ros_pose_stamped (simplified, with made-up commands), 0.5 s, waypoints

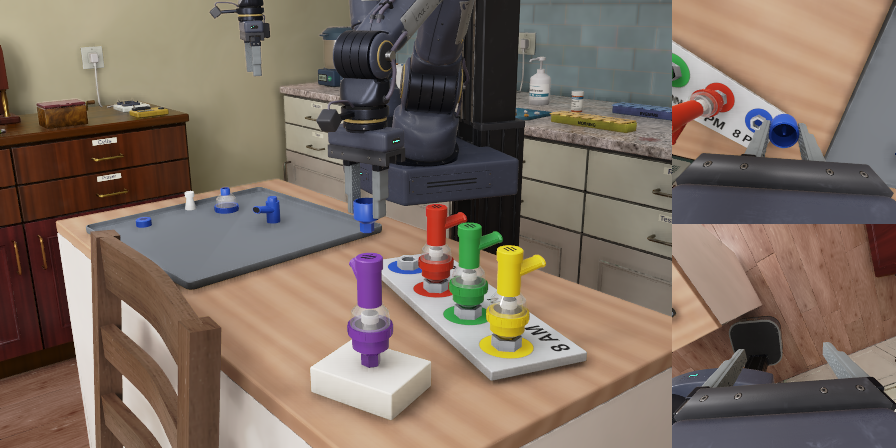R 351 -294 236, 0 0 -100, 0 -100 0, 110. L 320 601 110, 0 0 -100, 55 -83 0, 38. Base. Camera 620 1621 421, -23 -93 -30, -97 25 -3
right_pose: {position: {x: 0.3512, y: -0.2938, z: 0.2365}, orientation: {x: 1.000, y: -0.001, z: -0.001, w: 0.000}}
right_gripper: {position: 0.1100}
left_pose: {position: {x: 0.3197, y: 0.6008, z: 0.1100}, orientation: {x: -0.958, y: -0.288, z: -0.001, w: 0.001}}
left_gripper: {position: 0.0381}
base: {forward: 0.0000, left: 0.0000, turn_left: 0.000}

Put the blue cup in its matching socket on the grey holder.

right_pose: {position: {x: 0.3509, y: -0.2937, z: 0.2366}, orientation: {x: 1.000, y: -0.001, z: 0.000, w: 0.000}}
left_pose: {position: {x: 0.2627, y: 0.6272, z: 0.0793}, orientation: {x: -0.958, y: -0.288, z: 0.000, w: 0.000}}
left_gripper: {position: 0.0362}
